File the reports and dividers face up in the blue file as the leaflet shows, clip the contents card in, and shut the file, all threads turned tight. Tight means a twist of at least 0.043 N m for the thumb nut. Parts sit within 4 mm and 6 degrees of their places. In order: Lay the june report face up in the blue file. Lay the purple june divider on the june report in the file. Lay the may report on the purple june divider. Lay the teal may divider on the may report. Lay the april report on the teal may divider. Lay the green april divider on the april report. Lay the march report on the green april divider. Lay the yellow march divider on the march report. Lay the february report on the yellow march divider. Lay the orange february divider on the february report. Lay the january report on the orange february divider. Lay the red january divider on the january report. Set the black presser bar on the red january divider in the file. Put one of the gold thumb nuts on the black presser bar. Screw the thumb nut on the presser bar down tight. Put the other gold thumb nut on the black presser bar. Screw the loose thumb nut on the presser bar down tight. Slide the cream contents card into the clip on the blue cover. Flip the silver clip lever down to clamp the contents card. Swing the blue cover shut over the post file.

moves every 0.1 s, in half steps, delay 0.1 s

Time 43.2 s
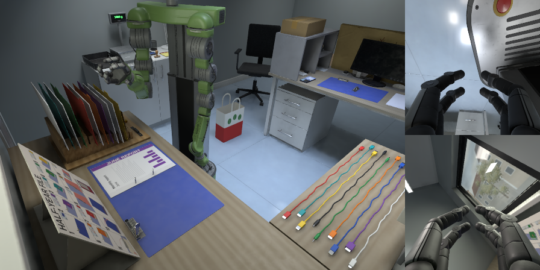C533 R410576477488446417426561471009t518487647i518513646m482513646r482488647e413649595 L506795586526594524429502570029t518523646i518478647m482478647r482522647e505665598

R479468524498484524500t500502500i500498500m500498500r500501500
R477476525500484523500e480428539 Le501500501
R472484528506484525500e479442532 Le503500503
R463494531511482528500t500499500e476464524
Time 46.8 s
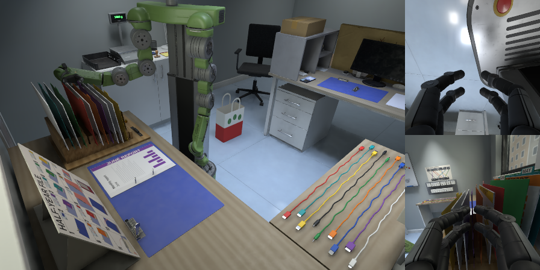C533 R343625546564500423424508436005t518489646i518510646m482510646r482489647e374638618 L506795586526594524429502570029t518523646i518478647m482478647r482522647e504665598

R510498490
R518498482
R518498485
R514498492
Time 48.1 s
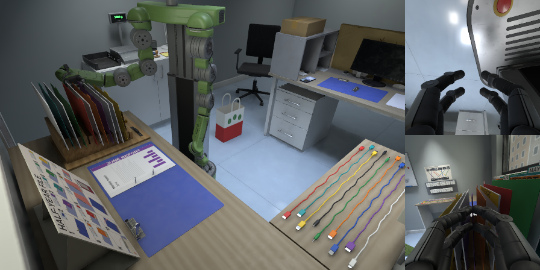C533 R347625542564500424424508436000t518494646i518506646m482506646r482495646e377639617 L506795586526594524429502570029t518523646i518478647m482478647r482522647e504665598

R499472501t500525484i500465475m500464474r500535474
R494444503t500524484
R494416500499500499500r500534475
R499398496496502496500
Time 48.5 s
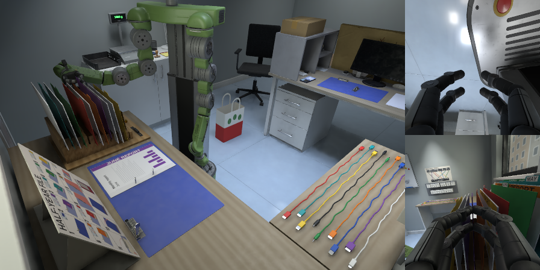C533 R346617542564500424424508436000t518495645i518505645m482506645r482495645e376637617 L506795586526594524429502570029t518523646i518478647m482478647r482522647e504665598

R509392483490502493500
R516392473487502490500
R519394468486502489500
R520392469485502487500e496474482
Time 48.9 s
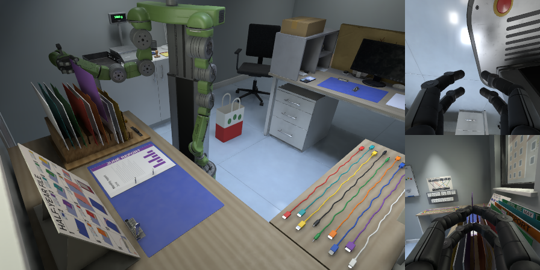C533 R347594537563492423424508436000t518495645i518505645m482506645r482495645e372631614 L506795586526594524429502570029t518523646i518478647m482478647r482522647e504665598

R526396466485502484500e503476480
R533404459486506483500e511484480
R547422448487508479500e531498483
R563442438489512474500e551508489 Le504502507
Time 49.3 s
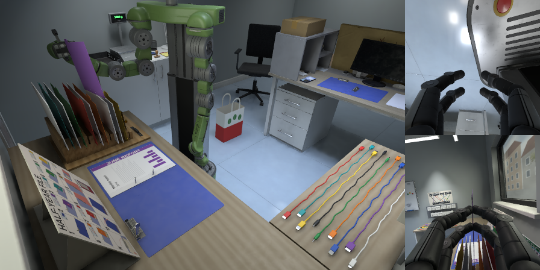C533 R353573529560477423423510437000t518495645i518505645m482506645r482495645e372626610 L506795586526594524429502570029t518523646i518478647m482478647r482522647e504665597

R577466430492514472500e566522496
R584486426496516470500e572536499
R585496424497516469500e571540500 Le499498499
R584502423496516467500e568532503
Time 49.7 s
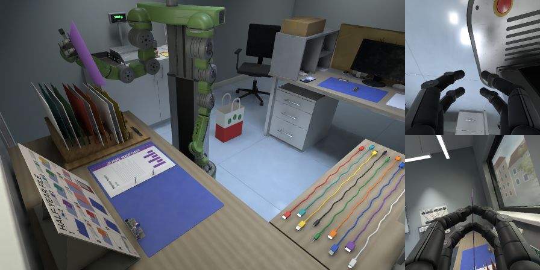C533 R368566513546463419421524444000t518495645i518505645m482506645r482495645e385630608 L506795586526594524429502570029t518523646i518478647m482478647r482522647e505665598

R584506423495518466500
R585512421497518466500
R584514423497518466500
R584518423496518465500
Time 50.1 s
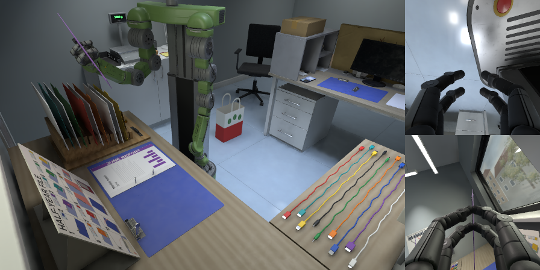C533 R385567495526452416423542452000t518495645i518505645m482506645r482495645e397635608 L506795586526594524429502570029t518523646i518478647m482478647r482522647e504665598

R582524427497518463500
R578532434499518465500
R570548448500520466500
R560562466503522466500
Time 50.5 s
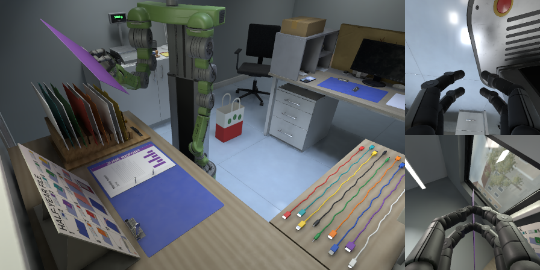C533 R401572480501447415430560461000t518495645i518505645m482506645r482495645e406637603 L506795586526594524429502570029t518523646i518478647m482478647r482522647e504665598

R550574485507522468500
R542582500509522469500
R538590510509522469500
R537592514507522468500
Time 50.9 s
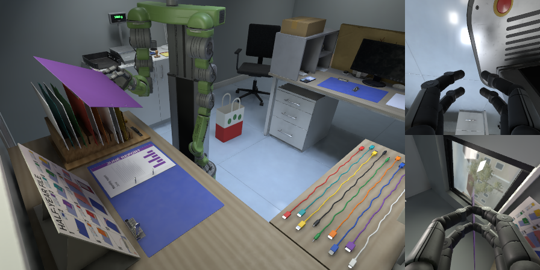C533 R411589477476454415441577475000t518495645i518505645m482506645r482495645e414645601 L507795586526594524429502570029t518523646i518478647m482478647r482522647e504665598

R539598517509524469500
R541600519509524469500
R542600523509522469500
R544598524509520469500
